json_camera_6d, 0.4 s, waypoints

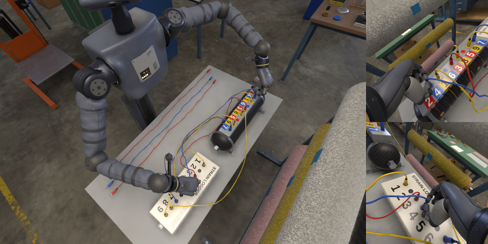R 37 277 858, 12 28 95, 98 9 -15, 0, tips 18 36 106, 19 53 108, 7 44 73, -10 40 65, -21 39 59. L 391 -152 979, -15 62 77, -48 -72 49, 0, tips 18 -36 106, 19 -54 108, 7 -44 73, -10 -40 66, -21 -39 59. Base. Camera 978, -8 -52 -85
{"right": {"position": [0.037, 0.277, 0.858], "rotation": [0.128, -0.956, 0.265, 0.985, 0.091, -0.148], "gripper": 0.000, "thumb": [0.018, 0.036, 0.106], "index": [0.019, 0.053, 0.108], "middle": [0.007, 0.044, 0.073], "ring": [-0.010, 0.040, 0.065], "little": [-0.021, 0.039, 0.059]}, "left": {"position": [0.391, -0.152, 0.979], "rotation": [-0.862, 0.295, -0.412, -0.483, -0.724, 0.492], "gripper": 0.000, "thumb": [0.018, -0.036, 0.106], "index": [0.019, -0.054, 0.108], "middle": [0.007, -0.044, 0.073], "ring": [-0.010, -0.040, 0.066], "little": [-0.021, -0.039, 0.059]}, "base": [0.000, 0.000, 0.000]}

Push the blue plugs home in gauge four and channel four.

{"right": {"position": [0.036, 0.283, 0.867], "rotation": [0.128, -0.956, 0.266, 0.985, 0.092, -0.147], "gripper": 0.000, "thumb": [0.020, 0.053, 0.096], "index": [0.022, 0.038, 0.097], "middle": [0.007, 0.044, 0.069], "ring": [-0.010, 0.040, 0.061], "little": [-0.020, 0.039, 0.056]}, "left": {"position": [0.390, -0.147, 0.988], "rotation": [-0.862, 0.295, -0.412, -0.483, -0.724, 0.492], "gripper": 0.000, "thumb": [0.020, -0.054, 0.096], "index": [0.023, -0.037, 0.097], "middle": [0.007, -0.044, 0.068], "ring": [-0.010, -0.040, 0.061], "little": [-0.020, -0.039, 0.055]}, "base": [0.000, 0.000, 0.000]}
